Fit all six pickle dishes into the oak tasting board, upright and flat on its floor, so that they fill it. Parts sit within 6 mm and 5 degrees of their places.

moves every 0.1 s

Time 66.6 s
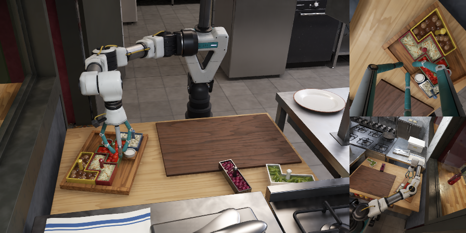C531 R455693519501600505473496596030t500479699i519511699m481511700e433634602

R590498494
R590499494499500500500
R590499494e545497473
R590498494
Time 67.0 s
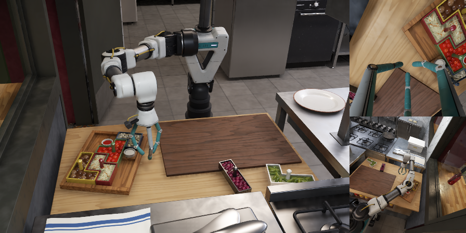C531 R482694516500600505473496596031t500478699i519511699m481511700e445633593

R590498494
R590498494500500500500
R590499494
R590499494
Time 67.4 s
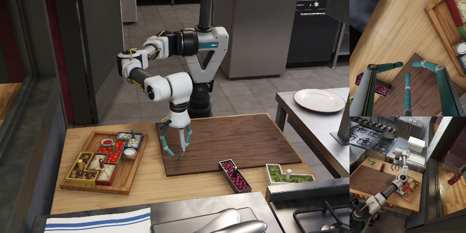C531 R510693513500600505473496596031t500478699i519511699m481511700e462632585

R590499494499500501500
R589499494
R589500495
R584503495
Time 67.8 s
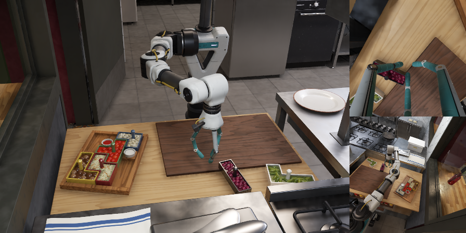C531 R537693511499600505473495596031t500478699i519511699m481511700e487631581

R577506496
R558510497
R539512499
R520510500
